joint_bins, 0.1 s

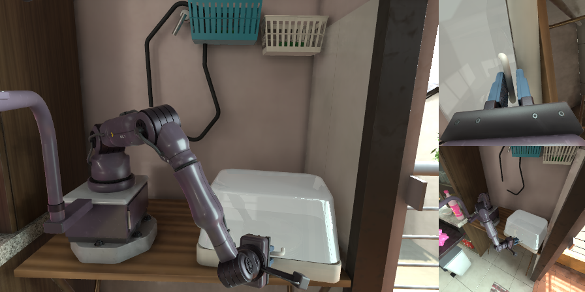R joints 49 72 11 79 57 72 -64, 424 -159 872, 42 83 -36, -6 -37 -93, 18. Camera 323 -729 1249, -2 98 -20, 100 2 2

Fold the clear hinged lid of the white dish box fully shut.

130 126 127 128 126 131 130 48
